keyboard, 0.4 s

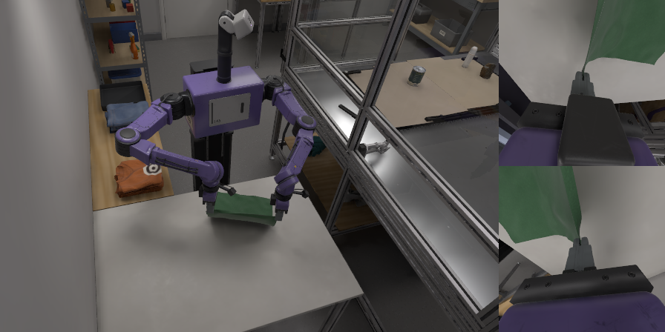R -74 1178 925, -1 100 -8, -9 -8 -99, 2. L 208 1170 896, -1 100 -8, 9 8 99, 2. Base. Camera 1329, 5 70 71, 100 -7 0

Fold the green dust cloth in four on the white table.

R> r2 w7 i1 q1 x2 L> a1 r1 w8 i1 q1 x2
